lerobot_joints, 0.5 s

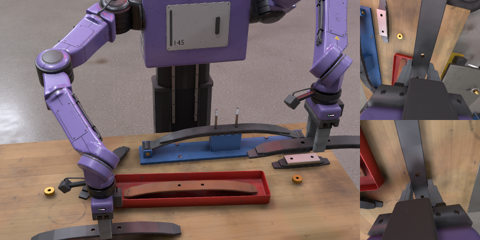R joints 74 45 90 66 -70 -90 -37, 598 -335 39, -1 0 -100, 100 -7 -1, 40. L joints 133 12 23 78 -8 -73 129, 593 198 231, 0 0 -100, 100 -6 0, 40. Torso joints 766. Base. Camera 1437 -310 894, -82 16 -55, 19 98 0
{"right_j1.pos": 73.8, "right_j2.pos": 44.7, "right_j3.pos": 90.4, "right_j4.pos": 66.2, "right_j5.pos": -69.6, "right_j6.pos": -90.2, "right_j7.pos": -37.0, "right_grip.pos": 42, "left_j1.pos": 132.6, "left_j2.pos": 12.4, "left_j3.pos": 22.8, "left_j4.pos": 77.6, "left_j5.pos": -8.0, "left_j6.pos": -73.4, "left_j7.pos": 128.7, "left_grip.pos": 42, "t1.pos": 765.6, "forward.pos": 0.0, "left.pos": 0.0, "turn_left.pos": 0.0}

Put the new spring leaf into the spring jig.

{"right_j1.pos": 81.0, "right_j2.pos": 46.6, "right_j3.pos": 89.8, "right_j4.pos": 84.8, "right_j5.pos": -65.0, "right_j6.pos": -99.6, "right_j7.pos": -16.6, "right_grip.pos": 32, "left_j1.pos": 133.5, "left_j2.pos": 12.6, "left_j3.pos": 22.8, "left_j4.pos": 78.2, "left_j5.pos": -7.9, "left_j6.pos": -73.6, "left_j7.pos": 128.9, "left_grip.pos": 31, "t1.pos": 766.3, "forward.pos": 0.0, "left.pos": 0.0, "turn_left.pos": 0.0}
